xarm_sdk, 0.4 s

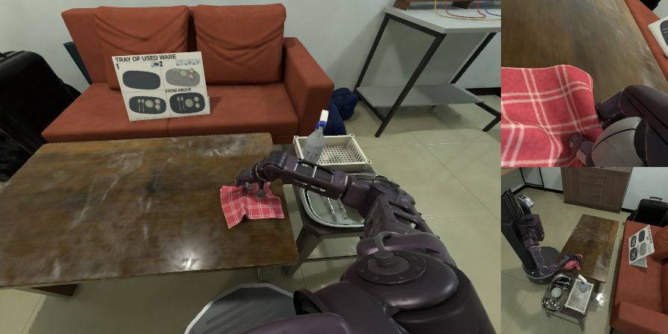R 470 -171 14, -3 0 -100, 81 58 -3, 0, tips 19 44 99, 18 56 106, 3 41 102, -10 44 102, -24 46 92. Base. Head -24 49. Camera 120 -34 573, 60 -27 -75, -41 -91 0
arm.set_servo_cartesian([470.1, -171.0, 14.3, -178.5, -1.0, 125.6])
arm.set_gripper_position(0)
arm.move_thumb(19.2, 44.5, 99.1)
arm.move_index(18.1, 55.9, 105.7)
arm.move_middle(3.3, 41.1, 102.5)
arm.move_ring(-10.4, 44.0, 102.3)
arm.move_little(-23.5, 46.0, 91.9)
base.move(0.0, 0.0, 0.0)
head.move(-24.1, 48.7)

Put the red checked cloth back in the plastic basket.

arm.set_servo_cartesian([505.6, -161.3, 10.0, -179.8, 0.0, 120.1])
arm.move_thumb(17.0, 60.8, 88.9)
arm.move_index(16.5, 35.3, 97.8)
arm.move_middle(3.5, 37.2, 100.3)
arm.move_ring(-10.4, 44.5, 102.3)
arm.move_little(-23.5, 46.4, 91.9)
